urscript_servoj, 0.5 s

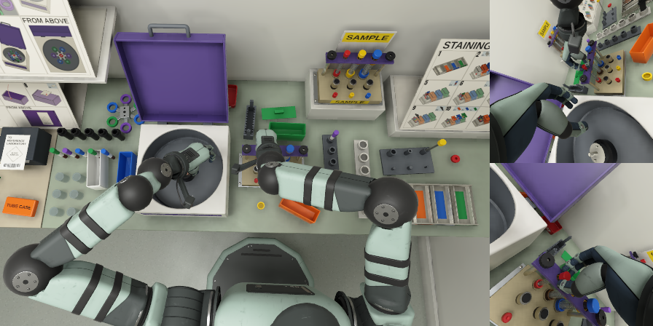R joints 130 -3 62 99 61 2 10, 500 45 149, 0 2 -100, 100 2 0, 12, tips 12 23 105, 20 49 105, 6 48 106, -8 34 55. L joints 151 62 51 127 52 -15 -57, 427 202 213, -1 -1 -100, -78 62 0, 36, tips 12 -15 104, 20 -63 106, 5 -64 106, -8 -34 55. Torso joints 666. Base. Camera 228 81 1036, 25 1 -97, 4 -100 0
servoj([2.2611, -0.0472, 1.0890, 1.7254, 1.0597, 0.0334, 0.1764]) # right
rq_move(216) # right
set_thumb([0.012, 0.023, 0.105]) # right
set_index([0.020, 0.049, 0.105]) # right
set_middle([0.006, 0.048, 0.106]) # right
set_ring([-0.008, 0.034, 0.055]) # right
servoj([2.6305, 1.0780, 0.8983, 2.2200, 0.9132, -0.2565, -1.0030]) # left
rq_move(141) # left
set_thumb([0.012, -0.015, 0.104]) # left
set_index([0.020, -0.063, 0.106]) # left
set_middle([0.005, -0.064, 0.106]) # left
set_ring([-0.008, -0.034, 0.055]) # left
set_torso([0.666])
set_base([0.000, 0.000, 0.0000])

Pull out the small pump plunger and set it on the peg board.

servoj([2.2962, -0.0379, 1.1060, 1.7174, 1.0707, -0.0076, 0.1621]) # right
rq_move(255) # right
set_thumb([0.013, 0.031, 0.103]) # right
set_index([0.019, 0.044, 0.105]) # right
set_middle([0.005, 0.045, 0.104]) # right
set_ring([-0.008, 0.034, 0.052]) # right
servoj([2.6315, 1.0787, 0.8986, 2.2215, 0.9138, -0.2563, -1.0022]) # left
rq_move(142) # left
set_thumb([0.012, -0.014, 0.104]) # left
set_ring([-0.009, -0.034, 0.055]) # left
